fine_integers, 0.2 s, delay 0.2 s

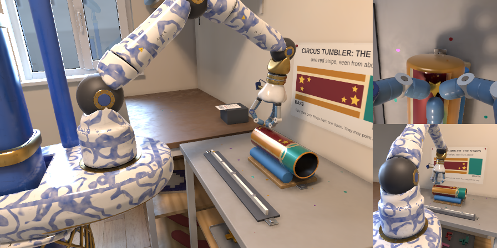R 573 85 121, -13 11 -98, 87 -45 -17, 10, tips 0 -14 133, 12 7 133, -10 6 133. Base. Camera 104 -671 429, 23 92 -32, 96 -26 -6
57290,8504,12107,-25459,-15411,852,1040,0,-1410,13335,1179,705,13328,-1010,602,13283,0,0,0

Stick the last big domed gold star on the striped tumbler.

57299,8641,11672,-25476,-15408,982,0,0,-1273,13279,978,527,13181,-814,498,13147,23,-3,0
